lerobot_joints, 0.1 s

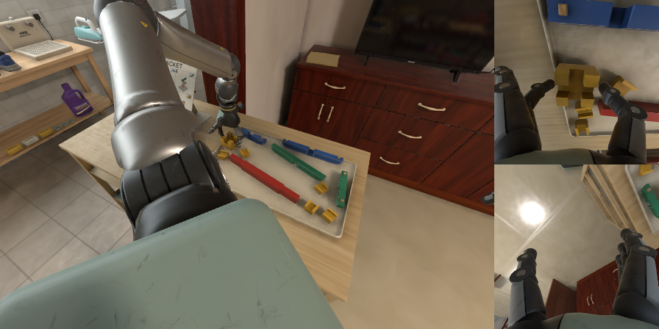R joints 132 -2 -127 69 -71 52 66, 591 -12 294, 0 0 -100, 0 100 0, 126, tips 0 -75 145, 23 74 147, 0 74 147, -23 74 147. L joints 10 113 -47 95 -53 19 -153, 293 684 45, -1 1 -100, 46 -89 -1, 70, tips 0 45 145, 23 -97 134, 0 -42 147, -23 -97 134. Torso joints 675. Base. Head 65 48. Camera 87 75 599, 28 60 -75, 91 -42 0
{"right_j1.pos": 131.8, "right_j2.pos": -2.5, "right_j3.pos": -126.7, "right_j4.pos": 68.8, "right_j5.pos": -71.2, "right_j6.pos": 52.2, "right_j7.pos": 66.1, "right_grip.pos": 100, "right_thumb_x.pos": 0.0, "right_thumb_y.pos": -75.3, "right_thumb_z.pos": 145.1, "right_index_x.pos": 23.0, "right_index_y.pos": 73.6, "right_index_z.pos": 146.7, "right_middle_x.pos": 0.0, "right_middle_y.pos": 73.6, "right_middle_z.pos": 146.7, "right_ring_x.pos": -23.0, "right_ring_y.pos": 73.6, "right_ring_z.pos": 146.7, "left_j1.pos": 9.9, "left_j2.pos": 112.9, "left_j3.pos": -47.0, "left_j4.pos": 94.6, "left_j5.pos": -52.6, "left_j6.pos": 19.1, "left_j7.pos": -153.0, "left_grip.pos": 55, "left_thumb_x.pos": 0.0, "left_thumb_y.pos": 45.1, "left_thumb_z.pos": 145.1, "left_index_x.pos": 23.0, "left_index_y.pos": -97.4, "left_index_z.pos": 133.7, "left_middle_x.pos": 0.0, "left_middle_y.pos": -42.3, "left_middle_z.pos": 146.8, "left_ring_x.pos": -23.0, "left_ring_y.pos": -97.4, "left_ring_z.pos": 133.7, "t1.pos": 674.7, "forward.pos": 0.0, "left.pos": 0.0, "turn_left.pos": 0.0, "pan.pos": 64.9, "tilt.pos": 48.0}

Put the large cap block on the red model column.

{"right_j1.pos": 131.8, "right_j2.pos": -2.5, "right_j3.pos": -126.7, "right_j4.pos": 68.8, "right_j5.pos": -71.2, "right_j6.pos": 52.2, "right_j7.pos": 66.1, "right_grip.pos": 100, "right_thumb_x.pos": 0.0, "right_thumb_y.pos": -75.3, "right_thumb_z.pos": 145.1, "right_index_x.pos": 23.0, "right_index_y.pos": 73.6, "right_index_z.pos": 146.8, "right_middle_x.pos": 0.0, "right_middle_y.pos": 73.6, "right_middle_z.pos": 146.8, "right_ring_x.pos": -23.0, "right_ring_y.pos": 73.6, "right_ring_z.pos": 146.8, "left_j1.pos": 9.6, "left_j2.pos": 112.0, "left_j3.pos": -47.5, "left_j4.pos": 94.4, "left_j5.pos": -51.9, "left_j6.pos": 18.2, "left_j7.pos": -152.9, "left_grip.pos": 44, "left_thumb_x.pos": 0.0, "left_thumb_y.pos": 36.0, "left_thumb_z.pos": 145.1, "left_index_x.pos": 23.0, "left_index_y.pos": -102.1, "left_index_z.pos": 129.1, "left_middle_x.pos": 0.0, "left_middle_y.pos": -36.3, "left_middle_z.pos": 146.8, "left_ring_x.pos": -23.0, "left_ring_y.pos": -102.1, "left_ring_z.pos": 129.1, "t1.pos": 674.7, "forward.pos": -0.1, "left.pos": 0.0, "turn_left.pos": 0.0, "pan.pos": 64.8, "tilt.pos": 48.0}
